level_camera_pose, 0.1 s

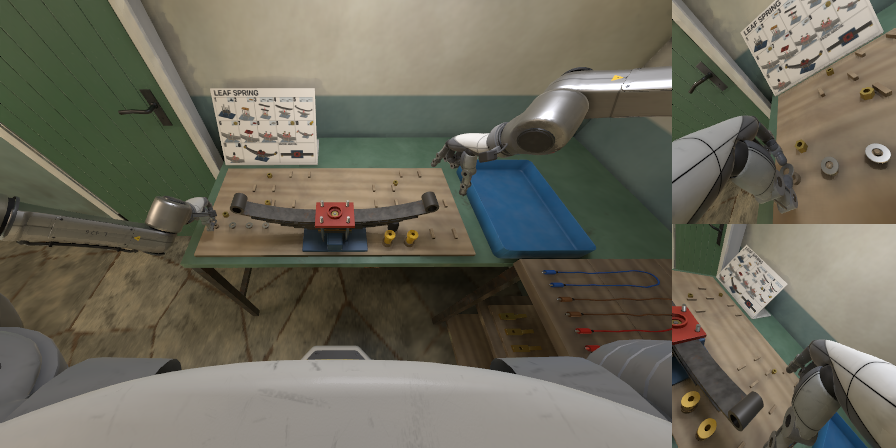R 295 414 442, 0 100 0, -34 0 94, 69, tips 9 -7 133, 16 109 135, 7 47 81, -11 43 71. L -434 644 457, -1 100 4, 29 4 -95, 6, tips 17 -35 123, 19 -67 124, 7 -47 70, -11 -45 62. Base. Head 0 55. Camera 692, 0 82 57, 100 0 0
R574604361500600500466500594069t500500500i500500500m500500500r500500500 L392661364499600504529504405006t500500500i500500500m500500500r500500500 B500500500 E500500

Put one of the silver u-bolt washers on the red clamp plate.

L392653365499600504529504405000t501491497i501509496m500499498
